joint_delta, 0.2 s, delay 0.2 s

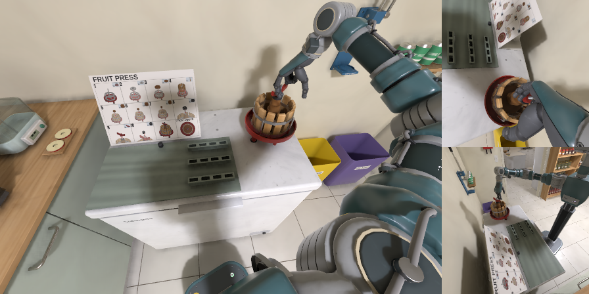R joints 89 80 -72 80 93 -91 -26, 468 -501 258, -30 -16 -94, 85 41 -34, 67, tips 15 5 125, 23 87 125, 6 87 125, -10 40 66, -22 39 60. Torso joints 731. Base. Camera 118 -42 598, 57 -29 -77, -46 -89 0

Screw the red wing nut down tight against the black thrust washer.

R534380466313488499405502t500500500i501501500m501502500r500500501l500500500 T502 B500500501
